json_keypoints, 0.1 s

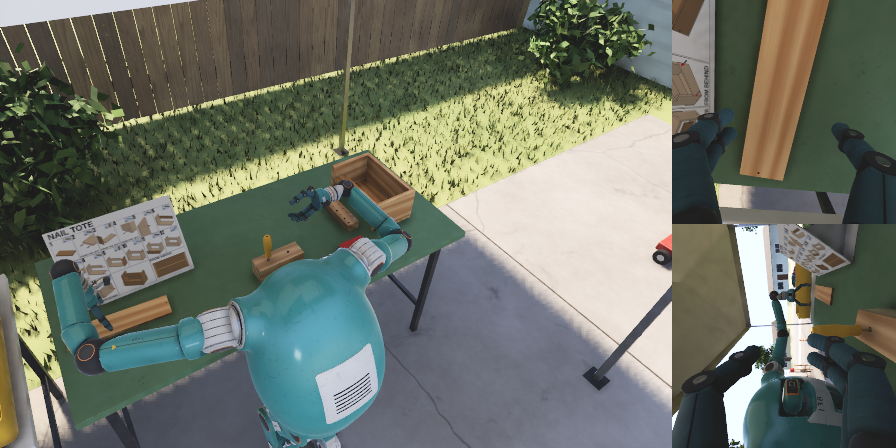R 446 -220 255, 2 100 0, 0 0 -100, 51, tips 0 -35 146, 12 33 147, -12 34 147. L 490 486 89, -2 -16 -99, -100 -6 3, 108, tips 0 63 146, 12 -62 147, -12 -62 147. Base. Camera -638 420 1359, 58 -45 -68, -57 -82 5
{"right": {"points": [444.4, -339.7, 254.8, 446.1, -219.6, 290.2, 446.4, -219.8, 218.9], "thumb": [0.0, -34.8, 145.9], "index": [11.5, 33.4, 146.8], "middle": [-11.5, 33.9, 146.9]}, "left": {"points": [493.1, 505.1, 207.4, 426.7, 482.1, 91.1, 554.0, 489.4, 87.0], "thumb": [0.0, 62.9, 145.5], "index": [11.5, -61.8, 146.6], "middle": [-11.5, -61.7, 146.6]}, "base": [0.0, 0.0, 0.000]}

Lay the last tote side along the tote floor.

{"right": {"points": [444.2, -339.7, 254.8, 445.9, -219.6, 290.2, 446.2, -219.8, 218.9], "thumb": [0.0, -34.5, 145.9], "middle": [-11.5, 34.0, 146.9]}, "left": {"points": [501.6, 511.9, 199.0, 436.6, 507.6, 79.6, 564.4, 501.2, 78.8], "thumb": [0.0, 63.1, 145.5], "index": [11.5, -62.0, 146.4], "middle": [-11.5, -61.8, 146.4]}, "base": [0.0, 0.1, 0.000]}
